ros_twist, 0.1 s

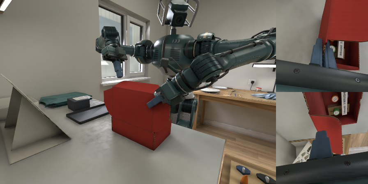R 493 -35 1077, 12 43 -90, -99 2 -12, 0. L 514 151 986, 1 -77 -64, -100 -1 0, 2. Base. Camera 894 382 1127, -77 -60 -22, -62 79 2

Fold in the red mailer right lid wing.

right_twist: {linear: {x: 0.117, y: -0.270, z: -0.084}, angular: {x: 0.87, y: 0.32, z: 0.11}}
right_gripper: {position: 0.000}
left_twist: {linear: {x: 0.000, y: 0.000, z: 0.000}, angular: {x: 0.00, y: 0.00, z: 0.00}}
left_gripper: {position: 0.000}
cmd_vel: {linear: {x: 0.000, y: 0.000}, angular: {z: 0.00}}
